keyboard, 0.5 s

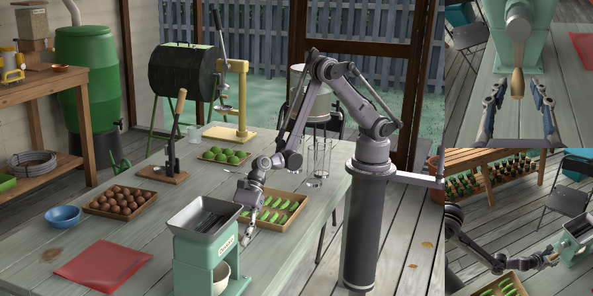R 30 722 1203, -35 64 -68, -89 0 46, 48. Camera 1559, 0 35 94, 100 1 0

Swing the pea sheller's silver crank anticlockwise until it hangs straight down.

> d13 r23 w24 z53
